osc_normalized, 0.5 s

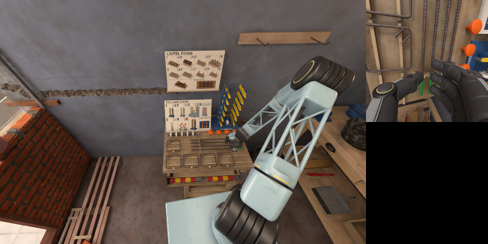R 585 -285 124, 33 -6 -94, 94 -10 33, 13, tips 0 -19 176, 30 17 178, 0 17 178, -30 17 178. Base. Camera 19 191 1079, 67 -11 -74, -16 -99 0

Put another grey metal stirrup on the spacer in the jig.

[-0.637, 0.295, -0.157, 0.016, -0.035, -0.003, 0.83, 0.000, 0.000, 0.000, 0.000, 0.000, 0.000, 0.000, 0.000, 0.000, 0.000, 0.000, 0.000, 0.000, 0.000, 0.000]
